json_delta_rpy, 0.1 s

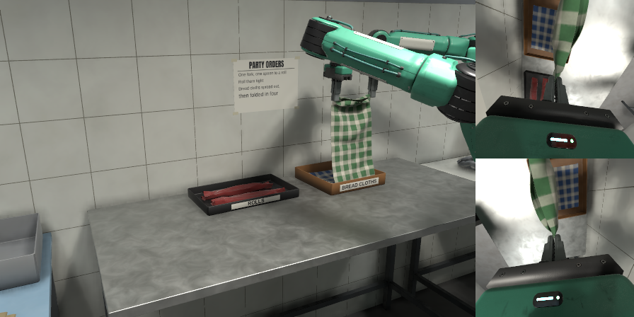R 665 -74 370, 7 -1 -100, 100 -5 7, 2. L 678 105 369, 8 0 -100, -99 6 -8, 3. Base. Camera -490 1156 567, 85 -45 -27, -48 -88 -3

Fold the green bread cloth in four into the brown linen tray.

{"right": {"position": {"x": 5.9, "y": -0.1, "z": -4.1}, "rotation": {"roll": -0.1, "pitch": -0.6, "yaw": 0.0}, "grip": 0.04}, "left": {"position": {"x": 6.8, "y": -0.8, "z": -4.4}, "rotation": {"roll": 0.2, "pitch": -0.7, "yaw": 0.0}, "grip": 0.04}}
